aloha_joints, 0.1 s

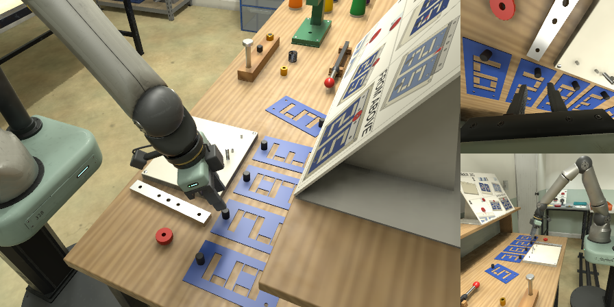R joints -33 22 -25 121 39 24 -51, 517 119 77, 29 16 -94, -48 88 0, 35. Torso joints 433. Base. Camera 745 -244 600, -34 63 -70, 91 42 -6
[-0.577, 0.385, -0.438, 2.118, 0.672, 0.426, -0.892, 0.32, 0.433, 0.000, 0.000, 0.000]

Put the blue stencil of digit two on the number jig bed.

[-0.574, 0.389, -0.434, 2.117, 0.677, 0.423, -0.893, 0.32, 0.432, 0.000, 0.000, 0.000]
